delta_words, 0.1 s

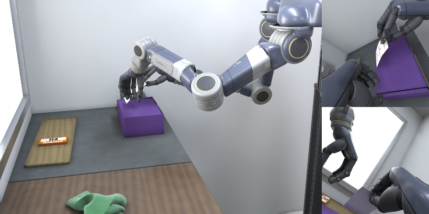R -85 424 1610, -87 45 -20, -44 -89 -11, 0, tips 15 41 124, 20 51 126, 4 52 125, -12 47 121, -28 49 110. L -108 446 1479, 0 100 0, 53 0 -85, 24, tips 15 -27 124, 21 -67 125, 4 -66 126, -13 -67 122, -27 -69 109. Base. Camera 610, -1 31 95, 100 3 0

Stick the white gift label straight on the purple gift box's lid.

R left 5 down 13 near 5t502513495i500492496m501497498r500500500l500500499 L right 0 open 1t500500500i500500500m499500500r500500500l500500500 B500500500
